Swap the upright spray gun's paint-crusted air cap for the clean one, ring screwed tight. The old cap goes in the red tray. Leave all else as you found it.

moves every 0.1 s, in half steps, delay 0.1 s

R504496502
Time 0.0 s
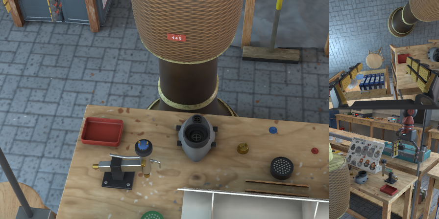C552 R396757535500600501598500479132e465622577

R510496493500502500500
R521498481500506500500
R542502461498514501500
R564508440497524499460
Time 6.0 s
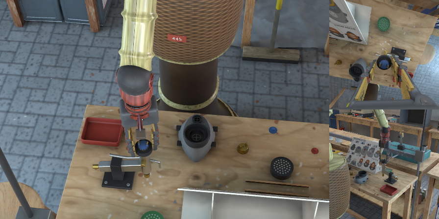C552 R471804455500600500401500486045e486655521

hold
hold
R499496503499498498500
R499496503499492498500
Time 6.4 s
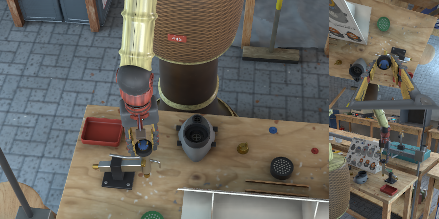C552 R471804455500600500401500486044e486655521

R499496503500482500500
R499496503500472500500
R499496503499462498500
R499496503499444498500
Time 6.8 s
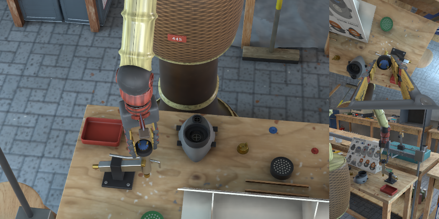C552 R471804455500600500404500473044e486655521

R499496503500426500500
R499496503499408498500
R499496503499394498500
R499496503499386498500
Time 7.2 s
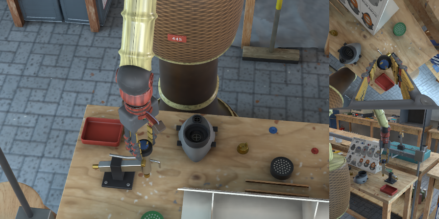C552 R471804455500600500433500426044e486655521

R499496503499384498500
R500496504499382498500
R500496504499382498500
R500496504499384498500
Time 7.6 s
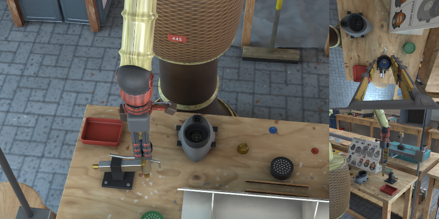C552 R471804455500600500510500401044e486655521

R500496504499384498500
R500496504499384498500
R500496504499384498500
R499496506499384498500
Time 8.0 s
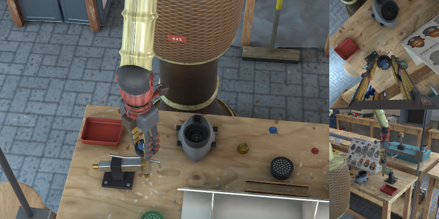C552 R471804455499600500580501440044e486655521

R499496506499384498500
R499496506499384498500
R499496506501384497500
R499496506502384499500
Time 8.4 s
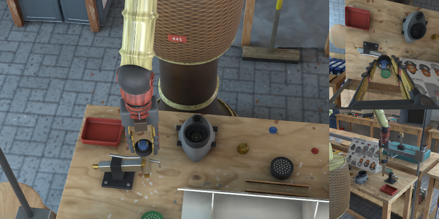C552 R471804455499600500598501519044e486654521

R499496506500384500500
R498496504502384499500
R498496504502384499500
R498496504500384500500
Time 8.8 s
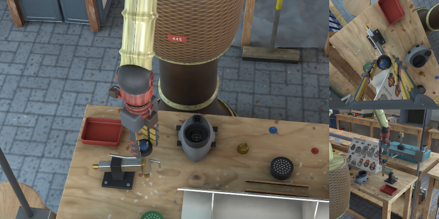C552 R471804455500600500552500585044e486654521

R498496504500384500500
R498496504500384500500
R498496504500384500500
R498496504500384500500
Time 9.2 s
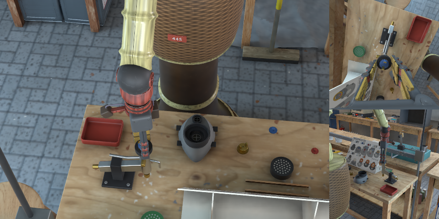C552 R471804455500600500472500596044e486654521

R498496504500392500510
R498496504500430500500
R498496504500472500500
hold
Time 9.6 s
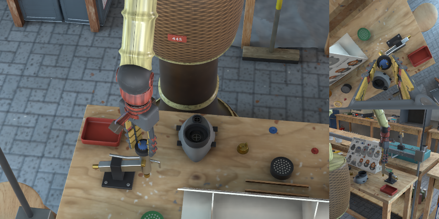C552 R471804455500600500421500562044e486654521

hold
hold
hold
hold
R500498500500516500500
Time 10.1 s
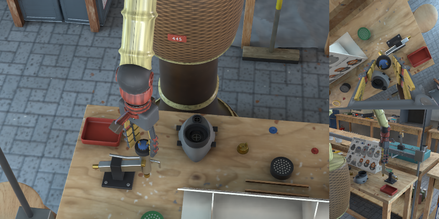C552 R471804455500600500421500562054e486654521

R500500500500536500500
R499500503500566500500
R499498503500594500500
R499496503500610500500
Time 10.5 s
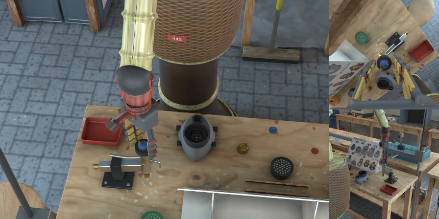C552 R471804455500600500439500579054e486655521

R499496503500612500500
R498496504500612500500
R498496504500612500500
R499498503500612500500
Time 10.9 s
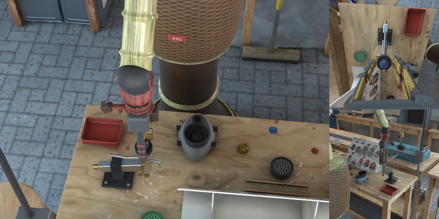C552 R471804455500600500513500599054e486655521

R499498503500612500500
R498496501500612500500
R498496501500612500500
R499496503500612500500
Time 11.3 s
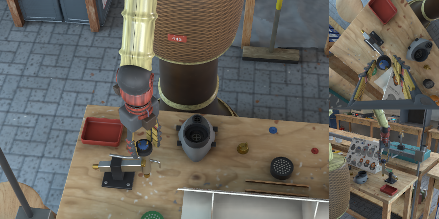C552 R471804455500600500581500559054e486655521

R498498504500612500500
R498496504500612500500
R499496503502612499500
R499496503500612500500
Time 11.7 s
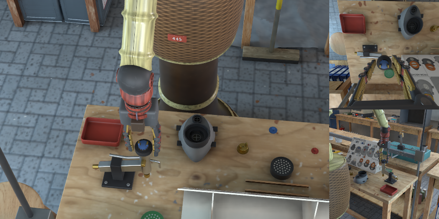C552 R471804455500600500599500483054e486655521

R499498503500612500500
R499498503500612500500
R499496503500612500500
R499496503500610500500
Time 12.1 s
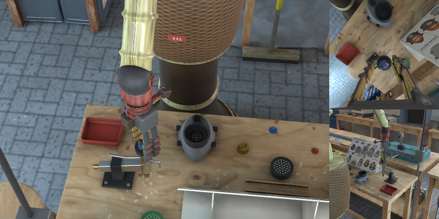C552 R471804455500600500556500417054e486655521

R499496503500610500500
R499496503500612500500
R498496504500612500500
R498498504500612500500
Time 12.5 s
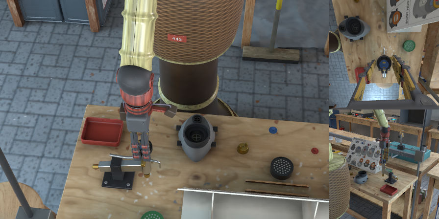C552 R471804455500600500480500402054e486655521

R498498501500606500482
R498496501500574500500
R499496503500536500500
R499496503500512500500
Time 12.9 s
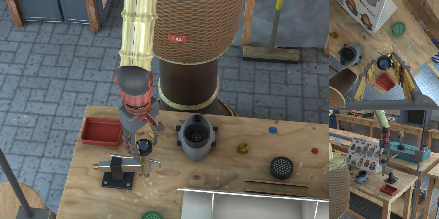C552 R471804455500600500421500438054e486655520

hold
hold
hold
R498498504
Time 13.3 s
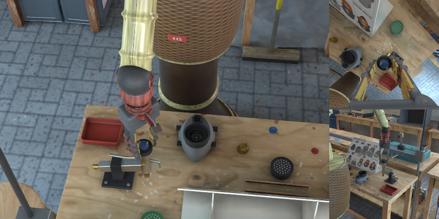C552 R471804455500600501418500443045e486655520

hold
hold
R498498504500484500500
R498498504500464500500
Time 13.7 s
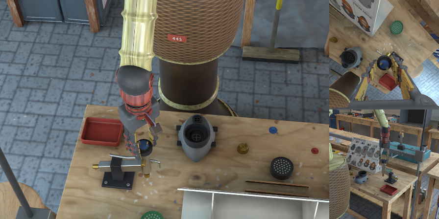C552 R471804455500600501418500443044e486655520

R498498504497432499500
R498498504497404499500
R498498504500390500500
R498498501500386500500
